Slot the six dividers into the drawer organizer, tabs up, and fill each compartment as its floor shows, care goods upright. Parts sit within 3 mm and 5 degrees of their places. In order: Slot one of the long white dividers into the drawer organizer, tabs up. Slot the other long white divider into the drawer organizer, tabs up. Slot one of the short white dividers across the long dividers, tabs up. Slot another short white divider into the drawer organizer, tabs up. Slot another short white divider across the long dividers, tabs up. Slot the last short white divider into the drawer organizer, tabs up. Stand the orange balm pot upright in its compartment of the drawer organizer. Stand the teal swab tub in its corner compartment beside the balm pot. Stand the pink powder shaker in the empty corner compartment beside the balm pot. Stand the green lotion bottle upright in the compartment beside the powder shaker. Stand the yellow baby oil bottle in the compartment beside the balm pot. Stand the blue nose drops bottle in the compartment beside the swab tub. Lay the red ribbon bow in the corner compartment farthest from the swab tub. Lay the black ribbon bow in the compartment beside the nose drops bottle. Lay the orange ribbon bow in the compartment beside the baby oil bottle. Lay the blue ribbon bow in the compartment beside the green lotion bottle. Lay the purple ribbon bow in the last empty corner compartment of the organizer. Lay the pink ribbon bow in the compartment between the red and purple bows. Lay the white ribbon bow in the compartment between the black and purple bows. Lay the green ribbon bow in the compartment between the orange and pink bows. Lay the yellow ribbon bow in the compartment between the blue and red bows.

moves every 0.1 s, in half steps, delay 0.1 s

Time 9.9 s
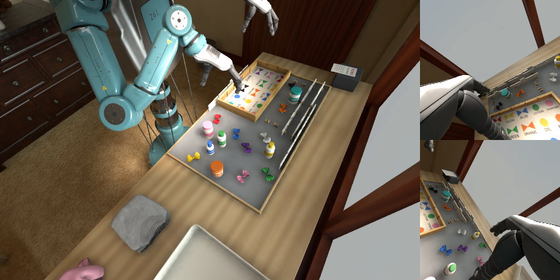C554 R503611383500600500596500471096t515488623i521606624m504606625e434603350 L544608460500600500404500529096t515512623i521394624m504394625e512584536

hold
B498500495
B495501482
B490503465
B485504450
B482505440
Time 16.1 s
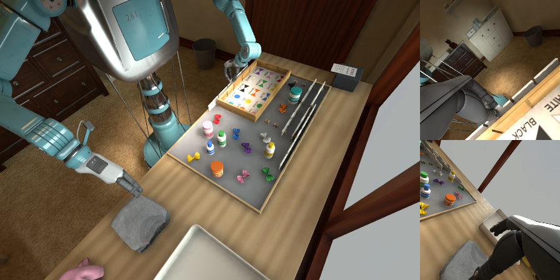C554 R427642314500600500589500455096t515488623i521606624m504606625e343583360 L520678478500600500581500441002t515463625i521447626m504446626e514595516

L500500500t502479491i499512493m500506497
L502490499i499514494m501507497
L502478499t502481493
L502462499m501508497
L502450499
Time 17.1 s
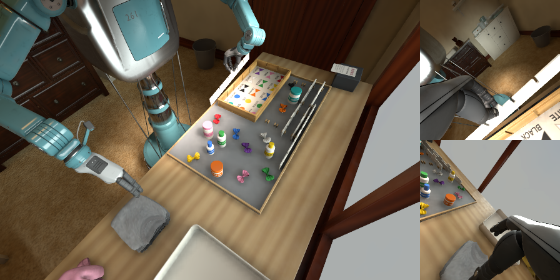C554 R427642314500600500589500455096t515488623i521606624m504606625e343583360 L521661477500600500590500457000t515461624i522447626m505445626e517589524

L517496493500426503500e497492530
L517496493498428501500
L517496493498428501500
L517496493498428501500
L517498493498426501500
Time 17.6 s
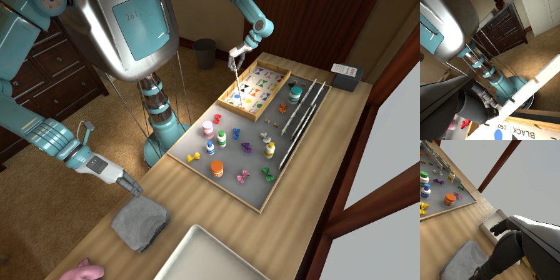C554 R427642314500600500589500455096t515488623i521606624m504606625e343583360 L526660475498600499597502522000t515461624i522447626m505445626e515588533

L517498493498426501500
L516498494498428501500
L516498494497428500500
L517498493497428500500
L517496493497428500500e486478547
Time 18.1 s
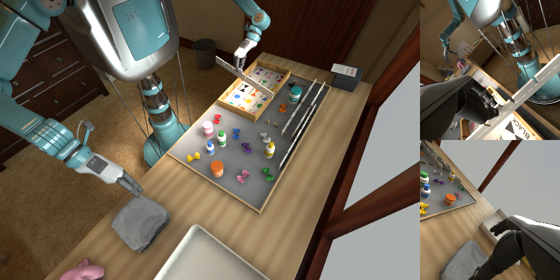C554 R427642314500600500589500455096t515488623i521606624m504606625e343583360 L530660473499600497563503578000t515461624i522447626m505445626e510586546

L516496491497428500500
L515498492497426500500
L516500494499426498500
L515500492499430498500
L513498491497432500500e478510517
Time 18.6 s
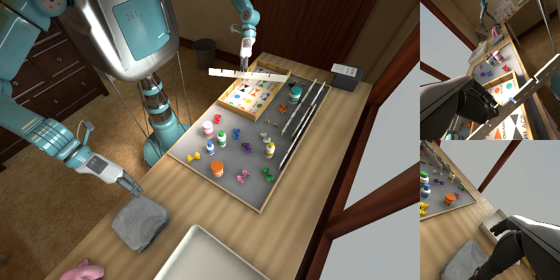C554 R427642314500600500589500455096t515488623i521606624m504606625e343583360 L535659472502600496502504600000t515461624i522447626m505445626e507581555

L514498488497432500500e459540514
L515500490497428500500e450560507
L517502493499430498500t503481492e446568496
R500500500 L519502494500434497500e447568485
L516504497500442497500
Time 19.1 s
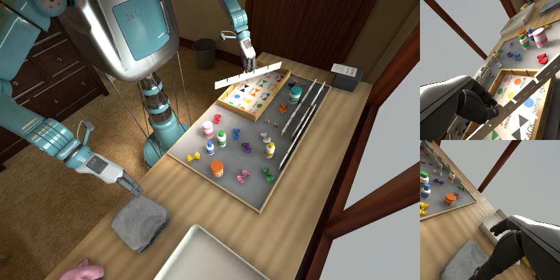C554 R427642314500600500589500455096t515488623i521606624m504606625e343583360 L539659469505600496444506583000t515461624i522447626m505445626e496595555

L511504498500452497500
L509506498500466497500
L505508496500478500500
L502506499500488500500
L502504499
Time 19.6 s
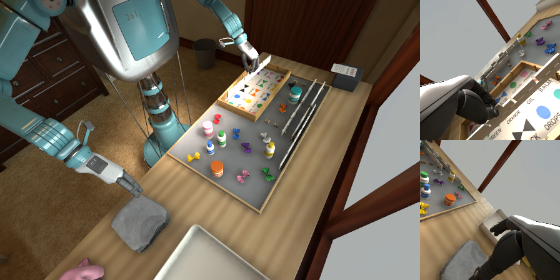C554 R427642314500600500589500455096t515488623i521606624m504606625e343583360 L541661468507600498420507560000t516460624i522446626m505446626e489604550

hold
hold
hold
L500504500505498496500
L501510502508496493500
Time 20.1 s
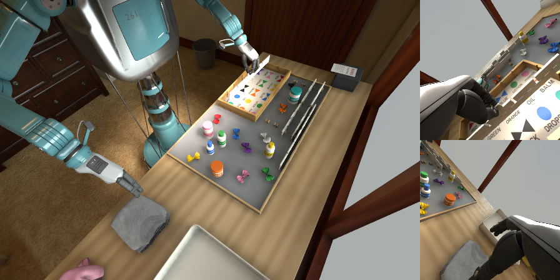C554 R427642314500600500589500455096t515488623i521606624m504606625e343583360 L541661468507600498420507559000t516460624i522446626m505445626e488605549

L501514502508496493500
L501514502508498493500
L501510502
hold
L500500500
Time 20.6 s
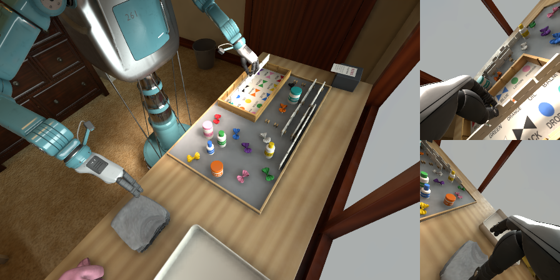C554 R427642314500600500589500455096t515488623i521606624m504606625e343583360 L542664469512599504419508558000t516460624i522446626m505446626e486607547

hold
hold
L498502501498500501500
L498504501
L500508500498500501500
L499510498
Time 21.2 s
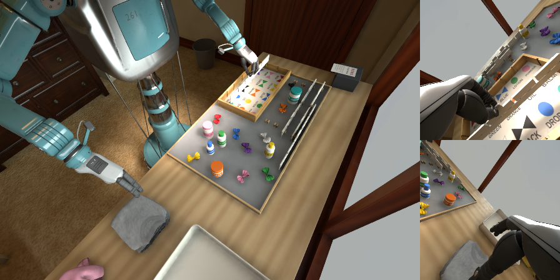C554 R427642314500600500589500455096t515488623i521606624m504606625e343583360 L542665469512599503419508557000t516460624i522446626m505445626e486607547

L502508499
L503504497
L500500500
L493500504
L495502504
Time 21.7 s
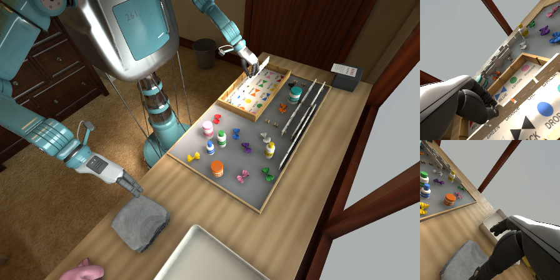C554 R427642314500600500589500455096t515488623i521606624m504606625e343583360 L542666469511599503419508558000t516460624i522446626m505445626e486607547

L500502497
L502502496
L500504497
L500506500498500501500
L500508500
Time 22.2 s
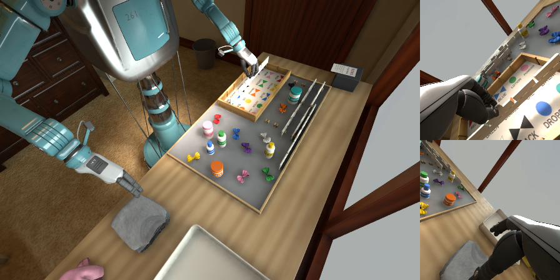C554 R427642314500600500589500455096t515488623i521606624m504606625e343583360 L541667468511599503419508558000t516460624i522446626m505446626e486608547

L501510502497500503500
L501510502
L501506502
L501504502
hold
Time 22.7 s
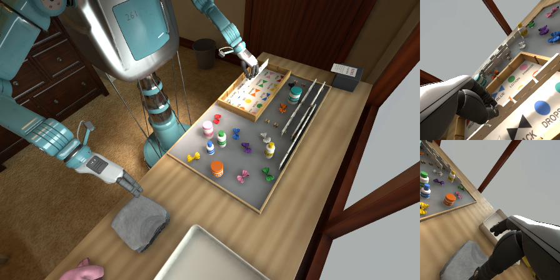C554 R427642314500600500589500455096t515488623i521606624m504606625e343583360 L542669469510600501418508557000t516460624i522446626m505446626e485608547

hold
hold
L500506500
L500512500
L498518501
L500520500
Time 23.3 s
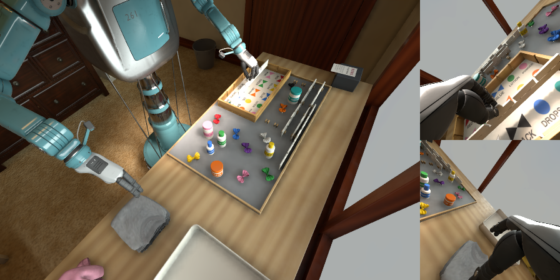C554 R427642314500600500589500455096t515488623i521606624m504606625e343583360 L542671469510600501418508557000t516460624i522446626m505446626e485609546

L500522500
L500520500
L500516500
L500512500
hold
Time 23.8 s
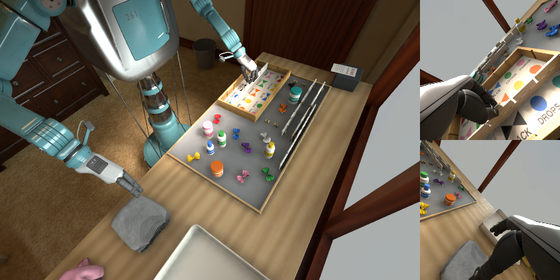C554 R427642314500600500589500455096t515488623i521606624m504606625e343583360 L542676469510600501418508557000t516460624i522446626m505446626e484610544

hold
R500482500 Lt502486495i498511496m500506497
R500458500 Lt501495499i499504499m500502499
R500428500 L498500501t500501500i500499500m500499500
R500406500 Lt500501500i501499500m500499500
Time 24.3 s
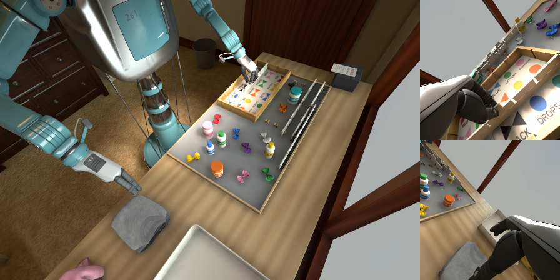C554 R427636314500600500589500455096t515488623i521606624m504606625e342578358 L542676469510599501419508557001t515462624i521446626m505445626e484610544

R500392500 L500500500t500501500i501498500m500498500
R501390502 L500496500t500502500i500498500m500498500
R500388500 L500480500t500506500i500493500m500494500
R500388500 L500460500t500506500
R500388500 L500430500t500504500
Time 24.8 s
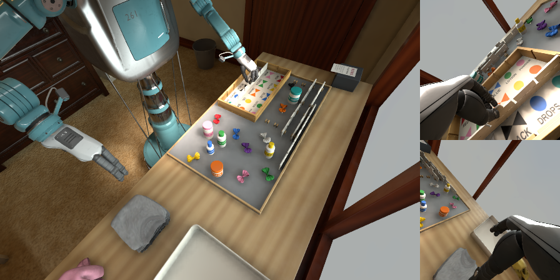C554 R427607314500600499589499455096t515488623i521606624m504606625e340567354 L542674469510600501418508557010t515466624i522441626m505440626e484609546

R500390500 L502404499
R498392501 L508388485i499500499e540470513
R500398500 L515386468498500501500m499500499e550476491
R500420500 L523392451500500503500
R500446500 L530402434500500503500
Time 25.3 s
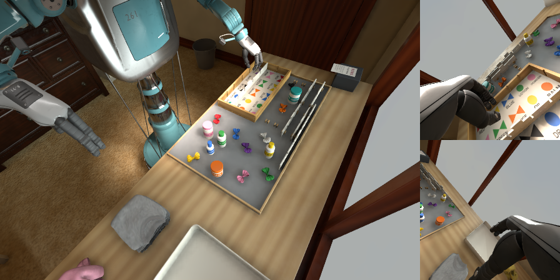C554 R427579314500600499589499455096t515488623i521606624m504606625e343554350 L544648465510600500418508557015t515469624i521438625m504438625e495603545

R500474500 L533410423500500503500
R500492497 L537414417500500503500
L538418413501502504500
L541422411
L541424411498500504500
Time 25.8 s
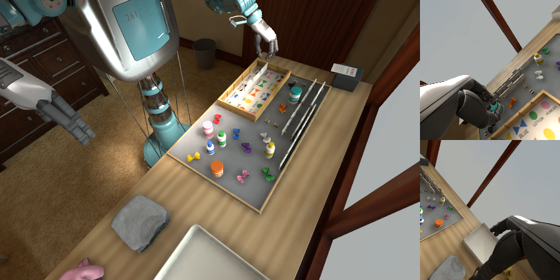C554 R427574314500600500589500455096t515488623i521606624m504606625e343552350 L553625444506600501419505558015t515469624i521438625m504438625e509601520

L541424411498500504500
L540426409
R500500500 L540426409500502503500
L542426408
L542426408497500503500
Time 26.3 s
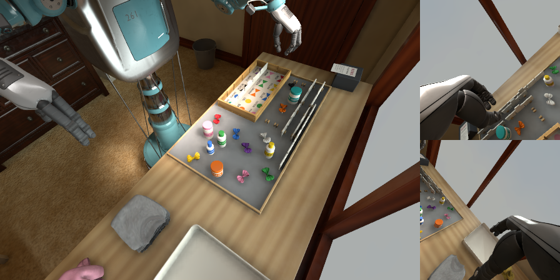C554 R427574314500600500589500455096t515488623i521606624m504606625e343552350 L564605420502600501419501558015t515469624i521438625m504438625e517586492

L540434412498500501500
L538442419498500501500
L530464437498500501500
L521484457
L511498479
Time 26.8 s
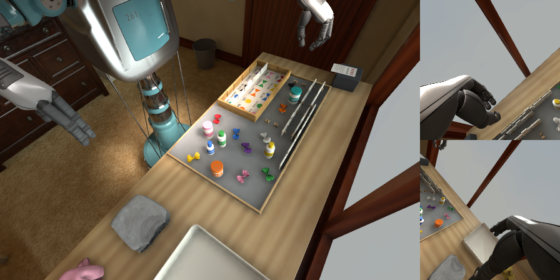C554 R427574314500600500589500455096t515488623i521606624m504606625e343552350 L572591399499600501419499559015t515469624i521438625m504438625e516565471

hold
hold
hold
L500500500
hold
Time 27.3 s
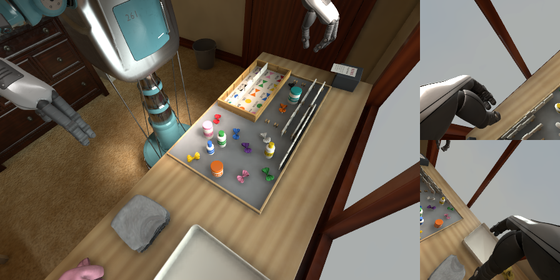C554 R427574314500600500589500455096t515488623i521606624m504606625e343552350 L573591398500600500419500559015t515469624i521438625m504438625e516565470

R500504500 L500506500
R500514500e503516497 L502514499e502512499
R500524500e505530496 L502524499e502526496
R502532499501498502500e507544496 L502534499e502542496
R502540499e509554495 L500540500e503550497
R502548499500500500500e507562496 L500548500e504554499
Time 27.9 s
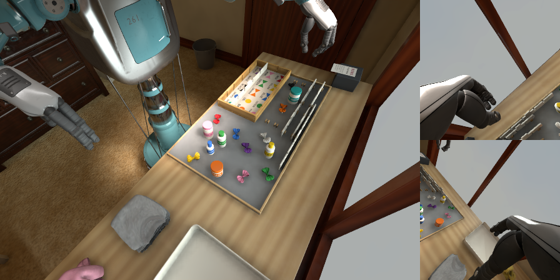C554 R427580314500600500590500456096t515488623i521606624m504606625e344561349 L574597398500600500419500559015t515469624i521438625m504438625e516573470

R500550500e506564498 L500548500e504554499
R500544500e507560496 L500546500501500502500e506552498
R500542500e509560495 L500544500e506554498
R500542500e510560496 L502542499e507556496
R500546500e512564495 L502546499e507558499
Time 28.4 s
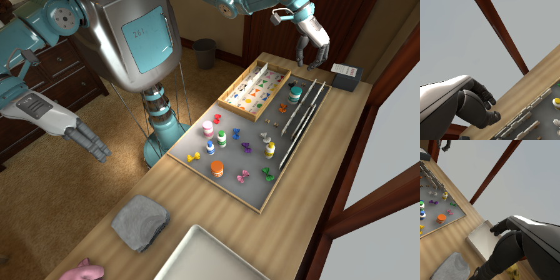C554 R427592314500600500590500455096t515488623i521606624m504606625e346577349 L574609398500600500419499559015t515469624i521438625m504438625e518587469

R500546500e512564495 L500548500e507560499
R500546500e512562495 L501548502e507560499
R501546502e512562495 L501546502e507558499
R500544500e512558495 L500542500e509556498
R502542499e512560495 L500544500e509556498
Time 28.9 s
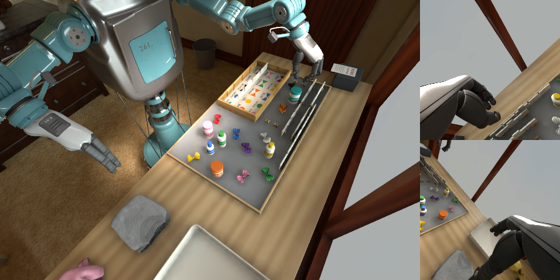C554 R427605314500600500590500455096t515488623i521606624m504606625e349594348 L574622398500600500419499559015t515469624i521438625m504438625e520603469

R500542500e513558494 L500542500e509554498
R500544500e512558495 L500544500e507556496
R500542500501500502500e512556495 L500542500e507554496
R500540500e512552495 L500542500e507552496
R500538500e510550496 L502538499e510550496
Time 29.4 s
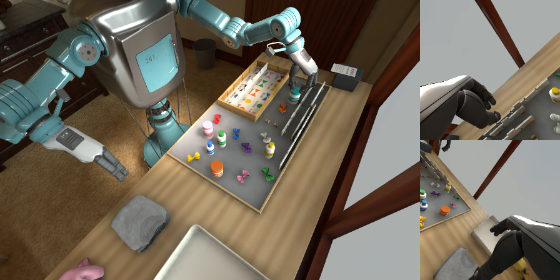C554 R427616314499600500589501455096t515488623i521606624m504606625e352610347 L574633398500600500419499559015t515469624i521438625m504438625e522617468

R500544500e510556496 L500544500e510556496
R500546500e513560497 L500544500e510558496
R500542500e513558497 L500544500e509556495
R500538500e512554495 L500540500e509552495
R500540500e510554496 L500540500e509554495
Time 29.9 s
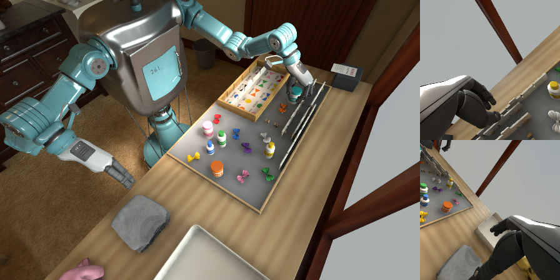C554 R427627314499600501589501455096t515488623i521606624m504606625e355625346 L574644398499600500419499559015t515469624i521438625m504438625e524632467

R500544500e511556498 L500542500e509556495
R500542500e511556498 L500542500e509556495
R500538500e513554497 L500538500e509554495
R498536501e512552495 L498534501e509552492
R498532501500500500500e512548492 L497530500e511550491
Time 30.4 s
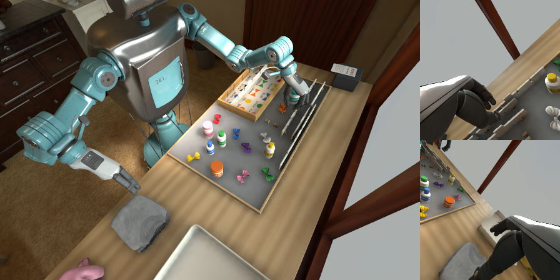C554 R427638314500600500589501455096t515488623i521606624m504606625e358639345 L574654398500600500419499559015t515469624i521438625m504438625e527647466

R498524501e510540494 L497522500e511542491
R500514500e507526496 L500510500e505526493
R500504500499500498500 L500500500499500498500
R498500501
hold
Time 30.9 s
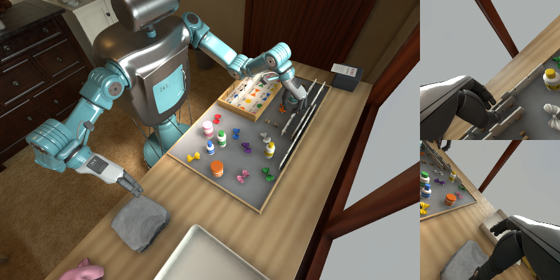C554 R427641314500600500589499455096t515488623i521606624m504606625e360645344 L573657398500600500419500559015t515469624i521438625m504438625e528652464

hold
hold
hold
E509500
E529500
E549500
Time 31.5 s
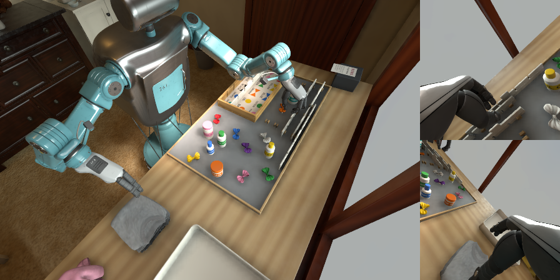C554 R427642314500600500589500455096t515488623i521606624m504606625e360645344 L573658398500600500419500559015t515469624i521438625m504438625e528652465

E553500
E537500
hold
hold
hold
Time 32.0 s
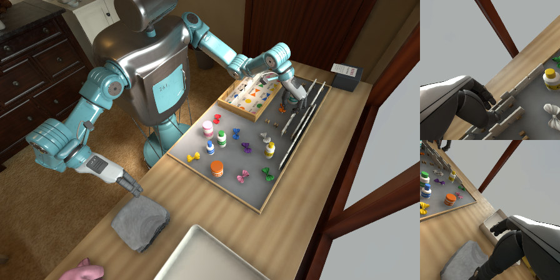C554 R427642314500600500589500455096t515488623i521606624m504606625e360645344 L573658398500600500419500559015t515469624i521438625m504438625e528652465

hold
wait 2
L510496485e507482496
L522494470e516462491
L540508447e517444482
L550526432e506440465
